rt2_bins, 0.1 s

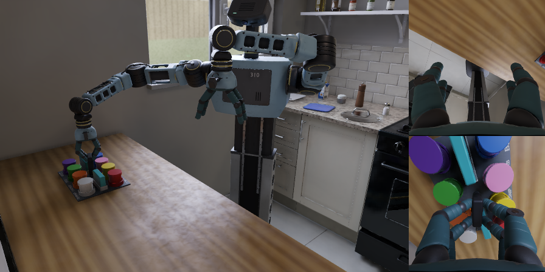R 390 -591 105, -1 2 -100, -69 73 2, 11, tips 19 -12 129, 19 15 130, -19 14 131, -19 -13 130. L 485 19 378, 0 0 -100, 0 -100 0, 112, tips 19 66 131, 19 -66 131, -19 -66 131, -19 66 131. Base. Camera 1331 300 648, -87 -34 -35, -37 93 0

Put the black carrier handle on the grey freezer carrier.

0 128 128 128 126 128 94 255 128 128 128 128 128 128 128 128 128 128 128 128 128 128 128 128 128 128 0 128 128 128 128 128 128 128 128 128 128 128 128 128 128 128
